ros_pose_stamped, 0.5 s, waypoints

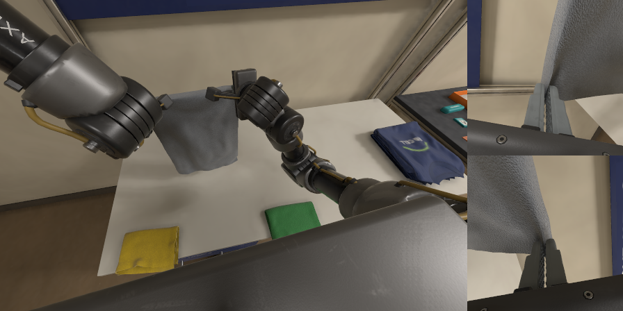R 546 -134 1316, 91 1 -42, 42 0 91, 5. L 545 128 1316, 91 0 -42, -42 0 -91, 5. Base. Head -14 54. Camera 117 -19 1604, 57 -14 -81, -25 -97 0
right_pose: {position: {x: 0.5461, y: -0.1338, z: 1.3161}, orientation: {x: 0.595, y: 0.598, z: 0.381, w: 0.378}}
right_gripper: {position: 0.0047}
left_pose: {position: {x: 0.5453, y: 0.1280, z: 1.3156}, orientation: {x: -0.595, y: 0.595, z: -0.383, w: 0.381}}
left_gripper: {position: 0.0047}
base: {forward: 0.0000, left: 0.0000, turn_left: 0.000}
head: {pan: -0.248, tilt: 0.950}

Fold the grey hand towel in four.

right_pose: {position: {x: 0.5497, y: -0.1317, z: 1.3146}, orientation: {x: 0.598, y: 0.595, z: 0.379, w: 0.379}}
right_gripper: {position: 0.0053}
left_pose: {position: {x: 0.5483, y: 0.1307, z: 1.3148}, orientation: {x: -0.595, y: 0.595, z: -0.383, w: 0.380}}
left_gripper: {position: 0.0054}
base: {forward: -0.0309, left: 0.0009, turn_left: -0.044}
